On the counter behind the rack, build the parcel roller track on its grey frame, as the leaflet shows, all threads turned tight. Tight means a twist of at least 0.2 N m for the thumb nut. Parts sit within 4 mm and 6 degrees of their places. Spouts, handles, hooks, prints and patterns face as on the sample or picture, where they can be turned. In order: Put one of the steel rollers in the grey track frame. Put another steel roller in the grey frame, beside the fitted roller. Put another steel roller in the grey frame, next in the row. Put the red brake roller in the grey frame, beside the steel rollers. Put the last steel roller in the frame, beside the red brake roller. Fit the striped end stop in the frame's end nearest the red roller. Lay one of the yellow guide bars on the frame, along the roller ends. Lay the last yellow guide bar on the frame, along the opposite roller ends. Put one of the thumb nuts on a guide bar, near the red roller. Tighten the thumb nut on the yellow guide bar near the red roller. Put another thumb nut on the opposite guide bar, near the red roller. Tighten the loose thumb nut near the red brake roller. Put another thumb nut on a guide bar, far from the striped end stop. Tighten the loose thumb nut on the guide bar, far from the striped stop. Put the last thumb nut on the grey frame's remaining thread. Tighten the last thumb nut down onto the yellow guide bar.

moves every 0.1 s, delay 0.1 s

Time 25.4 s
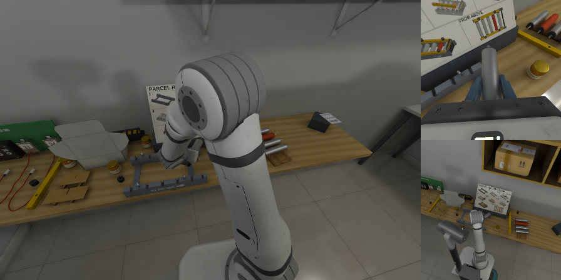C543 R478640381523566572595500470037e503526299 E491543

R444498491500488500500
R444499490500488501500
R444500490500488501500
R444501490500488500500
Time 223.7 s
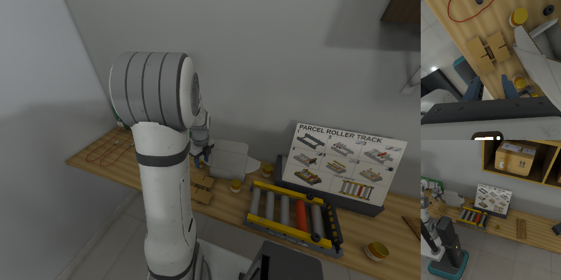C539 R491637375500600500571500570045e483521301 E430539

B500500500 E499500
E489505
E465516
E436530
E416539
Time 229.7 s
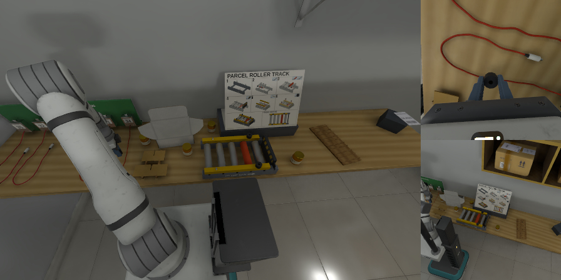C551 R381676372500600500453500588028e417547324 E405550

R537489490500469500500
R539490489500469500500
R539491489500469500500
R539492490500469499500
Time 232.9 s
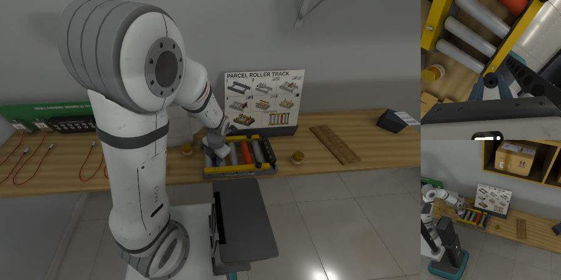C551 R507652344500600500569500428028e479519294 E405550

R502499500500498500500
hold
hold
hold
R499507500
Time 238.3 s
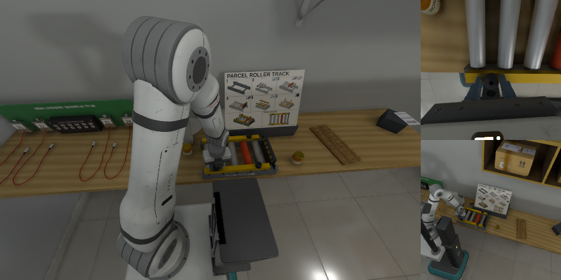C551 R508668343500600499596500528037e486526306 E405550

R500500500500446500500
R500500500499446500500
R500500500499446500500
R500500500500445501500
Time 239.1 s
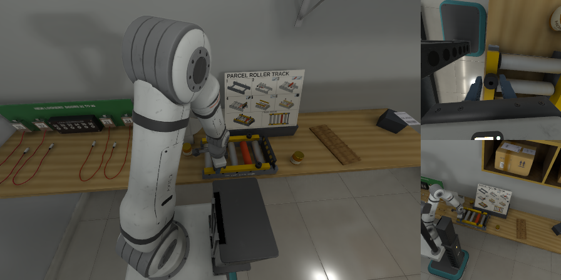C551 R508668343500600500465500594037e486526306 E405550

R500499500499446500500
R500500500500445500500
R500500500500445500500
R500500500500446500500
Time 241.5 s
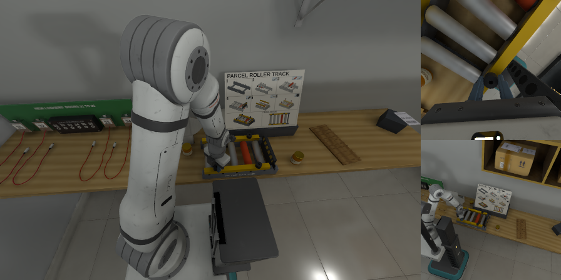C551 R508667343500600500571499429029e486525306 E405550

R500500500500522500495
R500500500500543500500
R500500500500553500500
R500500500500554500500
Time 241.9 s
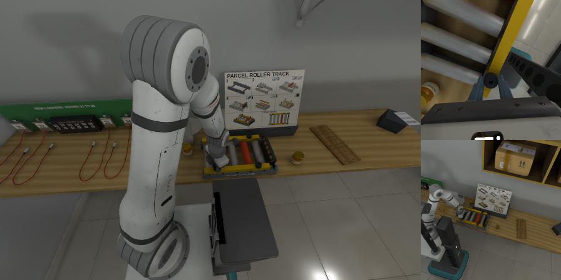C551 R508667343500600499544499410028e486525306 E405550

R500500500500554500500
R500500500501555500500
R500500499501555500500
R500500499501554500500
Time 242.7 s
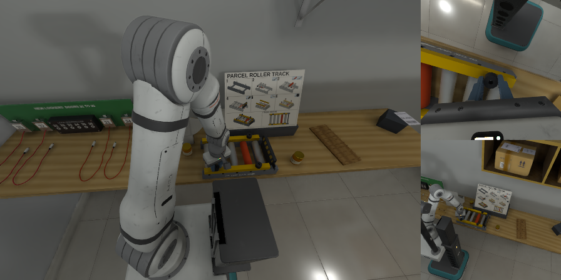C551 R508667343500600499407499463028e486525306 E405550

R499500499500554499500
R499500499500555499500
R499501499500555499500
R499501499500554499500
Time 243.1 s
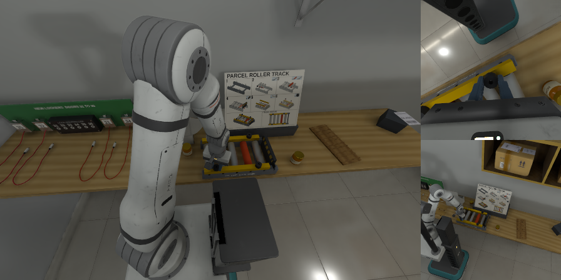C551 R508667343500600499410500543028e486526306 E405550

R499501499500554499500
R499501499500555499500
R499501499500555499500
R499501499500554499500
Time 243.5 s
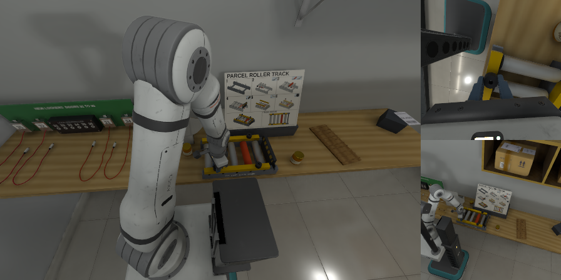C551 R508667343500600499470500595028e486526306 E405550

R498501499500554499500
R498501500500555499500
R498501500500555500500
R499501500500554500500
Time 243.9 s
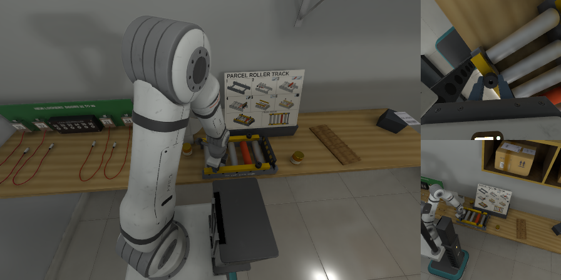C551 R508667343500600499550501587028e486526306 E405550

R499501500500554499500
R499501500500554499500
R499501500500554499500
R499501500500551499500
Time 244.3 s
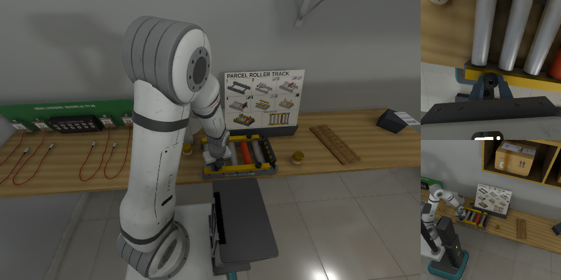C551 R508667343500600499594500533028e486526306 E405550

R499501500500532499500
R499501500500511499500
hold
R499501500500500499500
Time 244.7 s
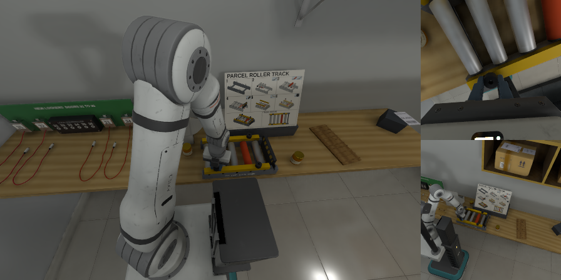C551 R508667343500600499597500475028e486526306 E405550

R499501500500500499510
R499501500500500499509
hold
hold
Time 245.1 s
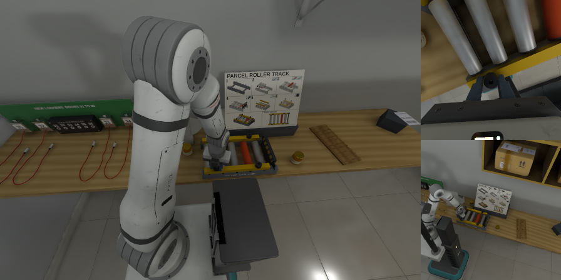C551 R508668343500600499596500474038e486526306 E405550

R501499500500496500500
R500499500500477500500
R500500500500456500500
R500500500500447500500
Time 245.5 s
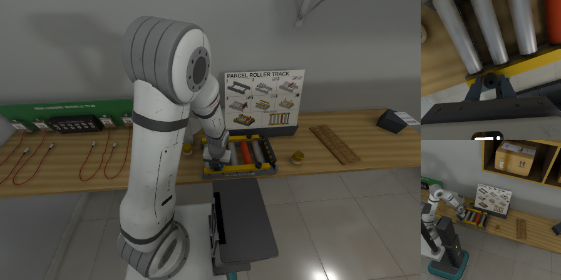C551 R508668343500600499599500488037e486526306 E405550

R500500500500446500500
R500500500499446500500
R500500500499446500500
R500500500500446500500
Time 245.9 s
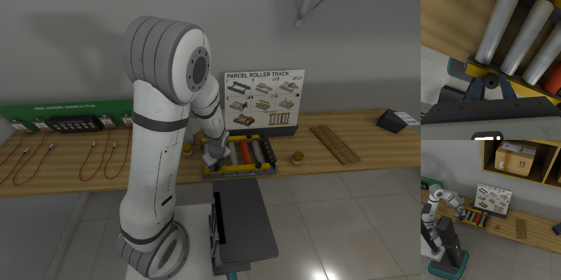C551 R508668343500600499577500564037e486526306 E405550

R500499500500446500500
R500499500499445500500
R500500500499445500500
R500500500500446501500
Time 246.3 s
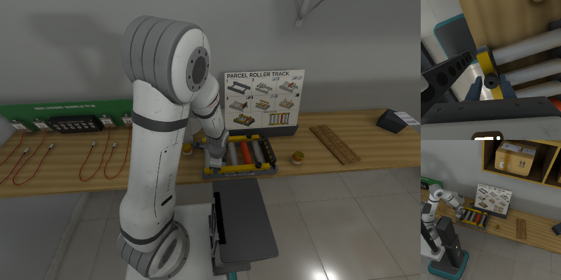C551 R508667343501600500516500599037e486525306 E405550

R500500500500446501500
R500500500500446500500
R499500500499446499500
R499500500499445500500
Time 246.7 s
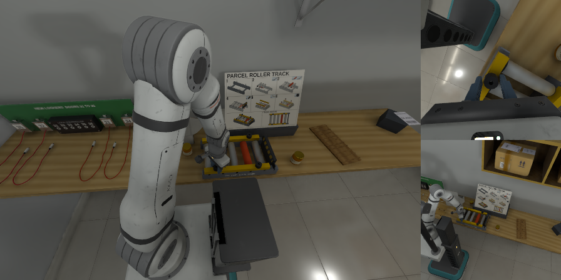C551 R508668343500600500431500572037e486526306 E405550

R500500500500445500500
R501500500500446500500
R500500500500446500500
R499500500499446500500
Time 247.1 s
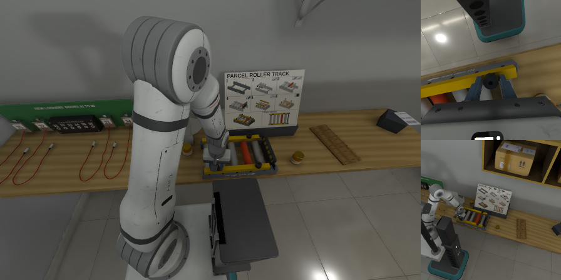C551 R508668343500600500400500498037e486526306 E405550

R500500500499446500500
R500499500500445500500
R500499500500446500500
R500500500500446500500
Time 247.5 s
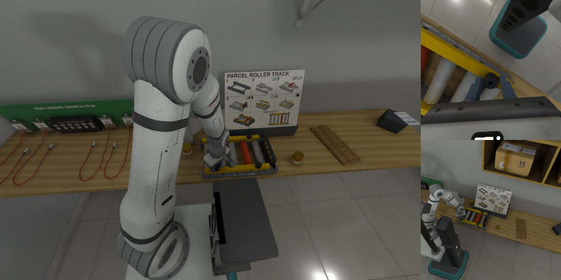C551 R508668343500600499434500425037e486526306 E405550

R500500500500445500500
R500500500500446500500
R500500500500446500500
R500500500499446500500
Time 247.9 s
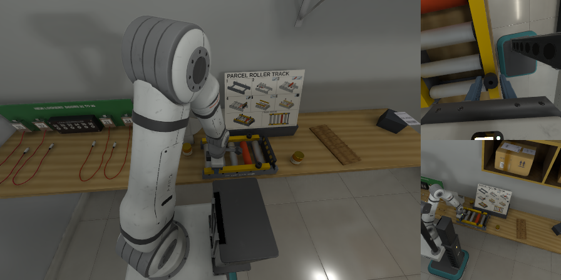C551 R508668343500600500509500400037e486526306 E405550

R500500500499449500500
R499500500500468500500
hold
hold
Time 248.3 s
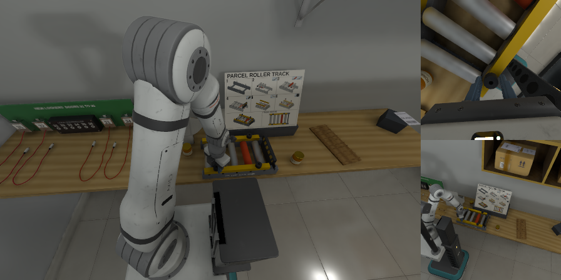C551 R508668343500600499568499427037e486526306 E405550

R500500500500500500500
hold
R500500500500500500487
hold
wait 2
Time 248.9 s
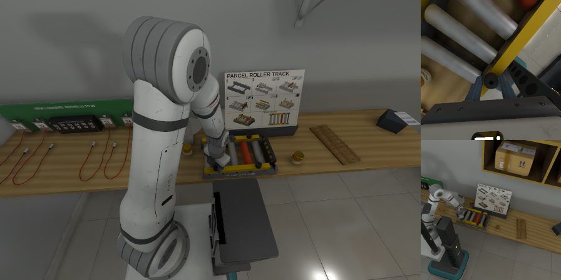C551 R508668343500600499571499430032e486526306 E405550

R500499500
hold
R500499500500504500495
R500499500500523500500
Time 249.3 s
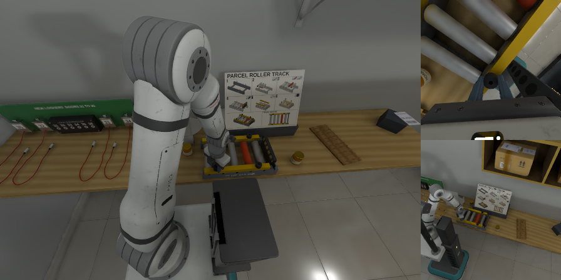C551 R508668343500600499570499429028e486526306 E405550

R500499500500543500500
R500499500500552500500
R500499500501554500500
R500499500501555500500
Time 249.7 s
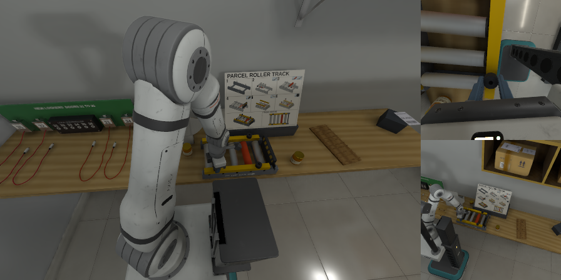C551 R508668343500600499515499401028e486526306 E405550

R500499500500554500500
R500499499501554499500
R500500499501555499500
R500500499500555500500
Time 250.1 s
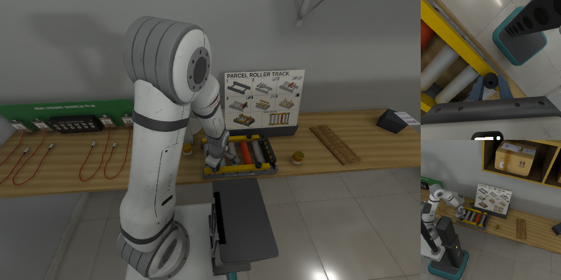C551 R508668343500600499437499422028e486526306 E405550

R500500499500554500500
R500500499500554499500
R499500499500554499500
R499500499500554499500
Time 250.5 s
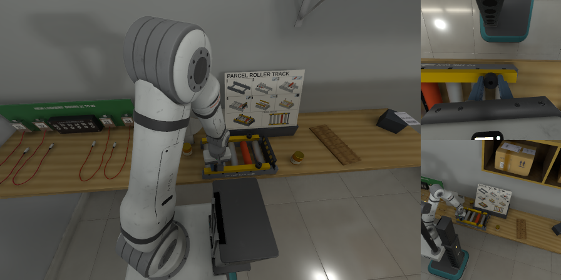C551 R508668343500600499402499483028e487526307 E405550

R499500499500555499500
R499500499500555499500
R499500499500554499500
R499500499500554499500
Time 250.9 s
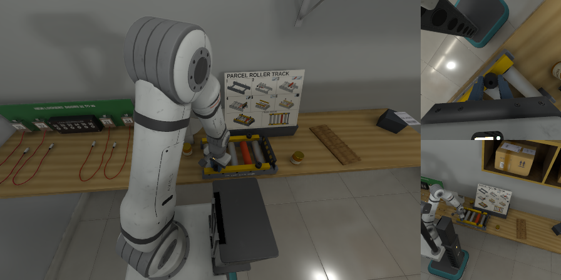C551 R508668343499600499427500568028e487526307 E405550

R499500499500554499500
R499500499500555499500
R499500499500555499500
R499500499500554499500
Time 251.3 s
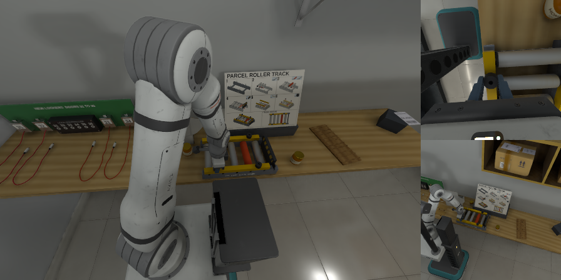C551 R508668343499600500501500600028e487526307 E405550

R499500500500554499500
R499500500500554499500
R499500500500554499500
R499500500500555499500
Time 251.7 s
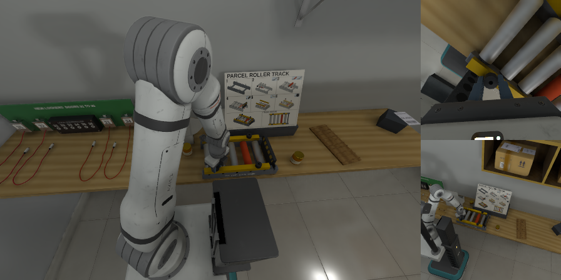C551 R508668343500600500573501568028e487526307 E405550

R499500500500555499500
R499500500500554499500
R499500500500550499500
R499500500500532499500
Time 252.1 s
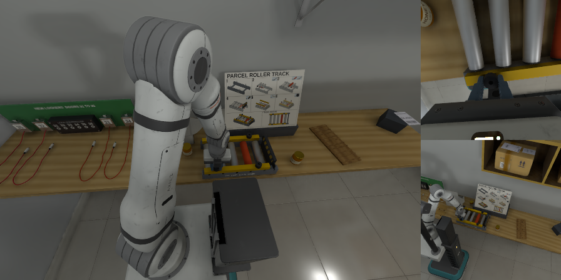C551 R508668343500600500600500502028e487526307 E405550

hold
hold
hold
R499500500500500499510
R499500500500500499509
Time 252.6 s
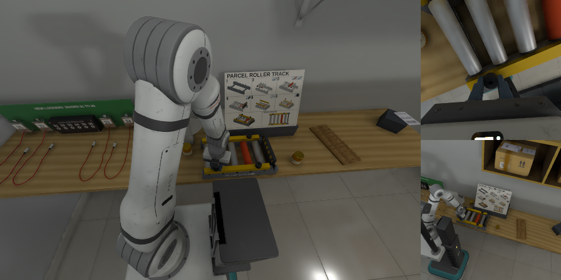C551 R508668343500600500597500474028e486526307 E405550

hold
hold
R501499500500487500500
R501499500499465500500
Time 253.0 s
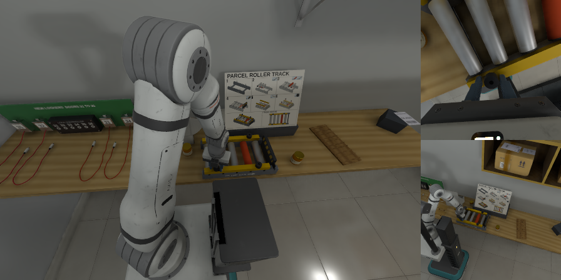C551 R508668343500600500597500476037e486526307 E405550

R500500500499451500500
R499500500500446500500
R500500500500446500500
R500500500500446500500
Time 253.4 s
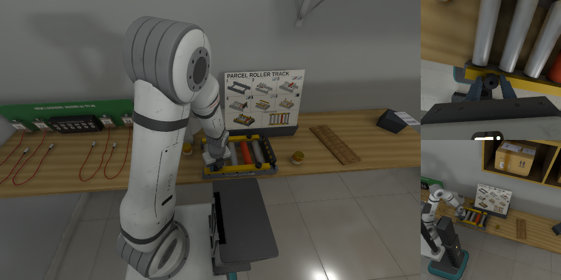C551 R508668343500600500588500547037e486526306 E405550

R500500500499446500500
R500500500499446500500
R500500500500445500500
R500500500500445501500
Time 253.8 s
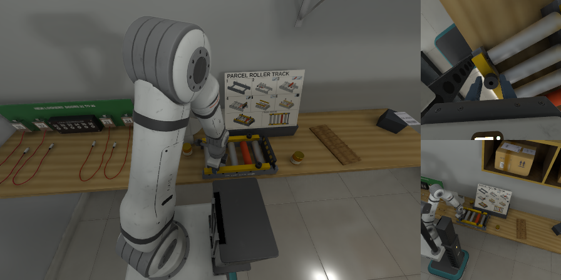C551 R508668343501600499526500597037e486526307 E405550

R500499500499446500500
R500500500499446500500
R499500500500446500500
R500500500500446500500
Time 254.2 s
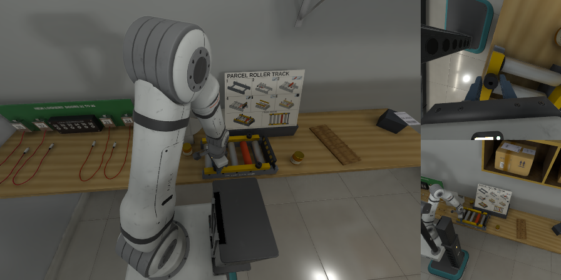C551 R508668343500600499447501585037e487526307 E405550

R500500500500446500500
R500500500499445500500
R500500500499445500500
R500499500500446500500
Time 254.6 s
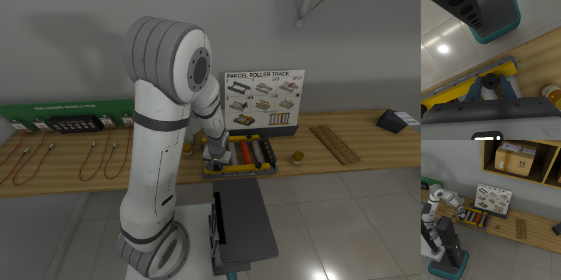C551 R508668343500600499402500518037e486526307 E405550

R500499500500446500500
R500500499500446500500
R499500500499446500500
R499500500499445500500
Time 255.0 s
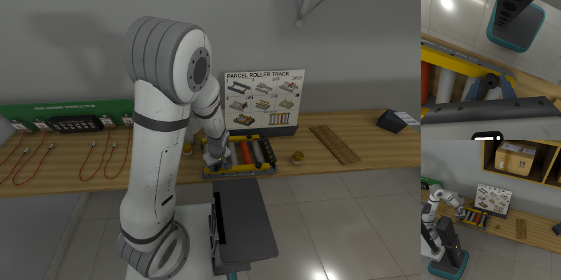C551 R508668343500600500419500441037e487526306 E405550

R500500500500445500500
R500500500500446500500
R500500500500446500500
R500500500500446500500
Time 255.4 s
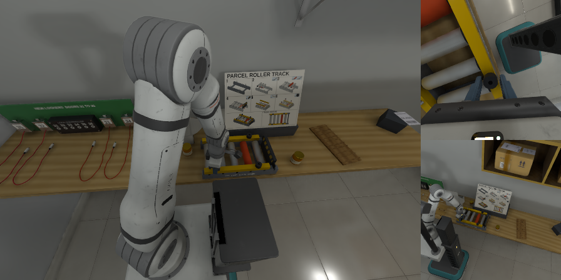C551 R508668343500600499489499401037e486526307 E405550

R500500500500446500500
R500499500500446500500
R500499500500458500500
R500500500500479500500
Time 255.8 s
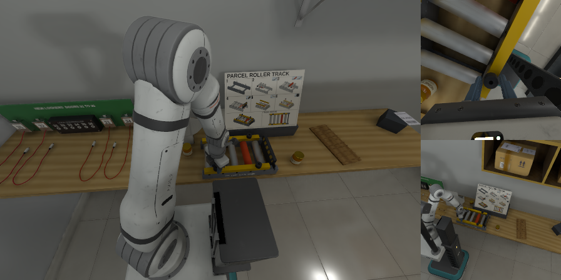C551 R508668343500600500563500423037e486526306 E405550

hold
hold
hold
R500500500500501500487
hold
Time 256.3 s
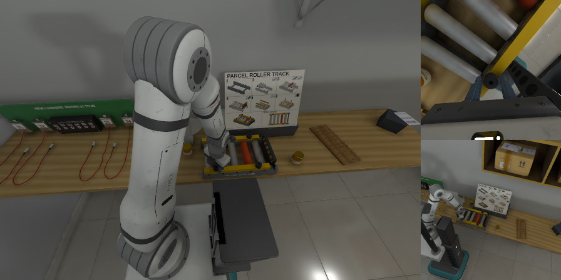C551 R508668343500600500571500430037e486526307 E405550

hold
hold
hold
R499499500500500500495
R499500500500512500500
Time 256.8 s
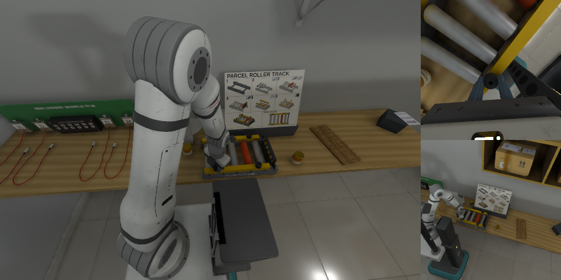C551 R508668343500600500571500429029e487526307 E405550

R499500500500534500500
R499500500500549500500
R500500500500554500500
R500500500500554500500
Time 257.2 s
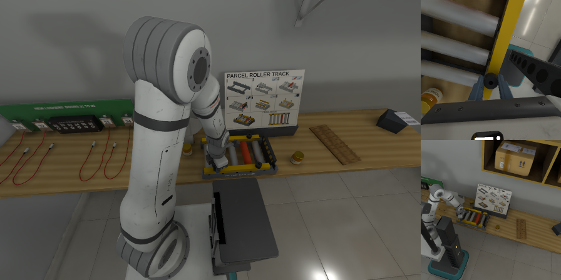C551 R508668343500600499534499406028e486526307 E405550

R500500500500554500500
R500500500500555500500
R500500499500555500500
R500500499501554499500
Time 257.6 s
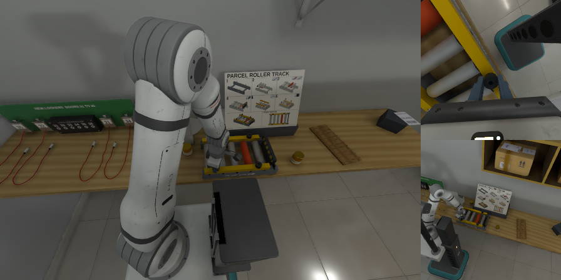C551 R508668343500600499454499411028e487526307 E405550

R499500499501554499500
R499500499500554499500
R499500499500555499500
R499500499500555499500
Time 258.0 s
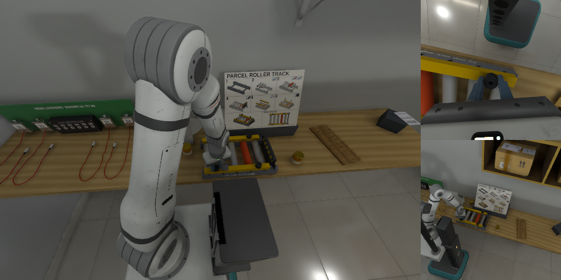C551 R508668343500600499404500472028e486526307 E405550

R499500499500554499500
R499500499500554499500
R499500499500555499500
R499500499500555499500
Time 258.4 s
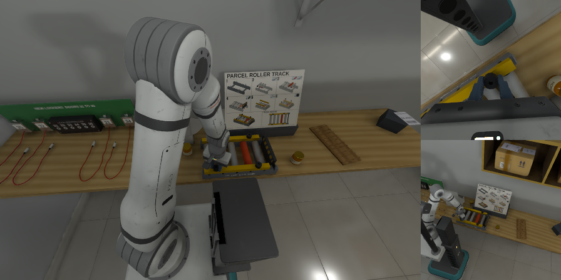C551 R508668343500600499414500552028e487526307 E405550

R499500499500554499500
R499500499500554499500
R499500499500554499500
R499500499500555499500
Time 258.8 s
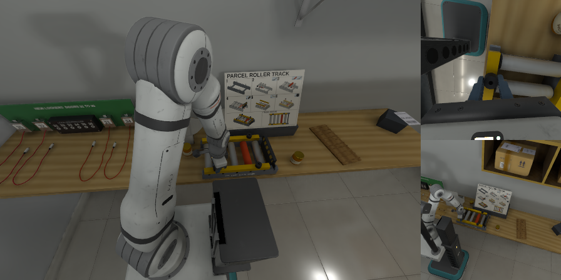C551 R508668343499600499480500598028e487526307 E405550

R499500500500555499500
R499500500500554499500
R499500500500554499500
R499500500500555499500
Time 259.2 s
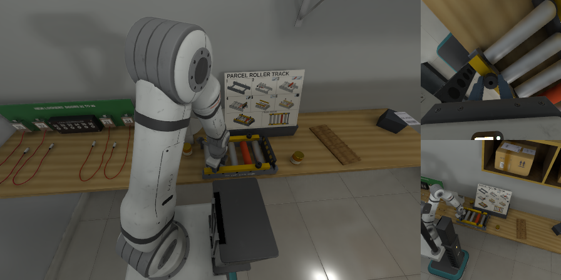C551 R508668343500600500558501581028e487526307 E405550

R499500500500555499500
R499500500500554499500
R499500500500554499500
R499500500500542499500
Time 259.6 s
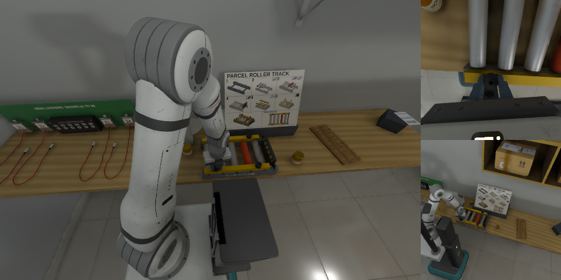C551 R508668343500600500599500513028e487526307 E405550

R499500500500520499500
hold
hold
R499500500500500499510
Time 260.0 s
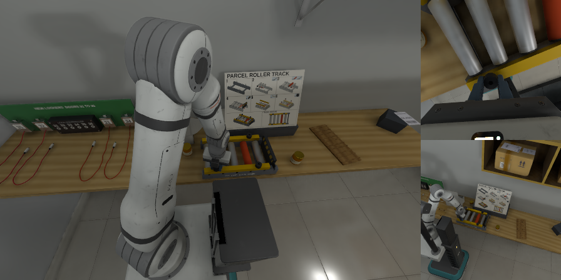C551 R508668343500600500597500474028e487526307 E405550

R499500500500500499509
hold
hold
R500499500500496500500
R501499500500478500500
